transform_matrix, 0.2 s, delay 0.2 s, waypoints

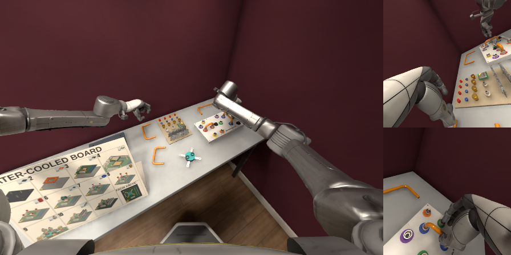R 787 -257 902, 1 6 -100, 58 -82 -4, 26, tips 15 29 134, 26 71 135, 7 72 135, -11 43 71. L 716 271 939, 22 -18 -96, -80 53 -28, 12, tips 16 -31 122, 18 -71 123, 7 -47 80, -11 -43 71. Base. Camera 137 1 1457, 68 -1 -74, -1 -100 0
right matrix: 0.816 0.578 0.009 0.787 0.577 -0.815 0.055 -0.257 0.039 -0.040 -0.998 0.902; gripper: 0.026; thumb: 0.015 0.029 0.134; index: 0.026 0.071 0.135; middle: 0.007 0.072 0.135; ring: -0.011 0.043 0.071
left matrix: -0.556 -0.803 0.215 0.716 -0.830 0.527 -0.181 0.271 0.032 -0.279 -0.960 0.939; gripper: 0.012; thumb: 0.016 -0.031 0.122; index: 0.018 -0.071 0.123; middle: 0.007 -0.047 0.080; ring: -0.011 -0.043 0.071
base: 0.000 0.000 0.000

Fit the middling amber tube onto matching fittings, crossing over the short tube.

right matrix: 0.816 0.578 0.006 0.787 0.576 -0.815 0.055 -0.258 0.037 -0.042 -0.998 0.904; ring: -0.011 0.044 0.071
left matrix: -0.556 -0.803 0.215 0.715 -0.830 0.527 -0.181 0.272 0.032 -0.279 -0.960 0.938; thumb: 0.017 -0.031 0.123; index: 0.018 -0.070 0.123; ring: -0.011 -0.044 0.071
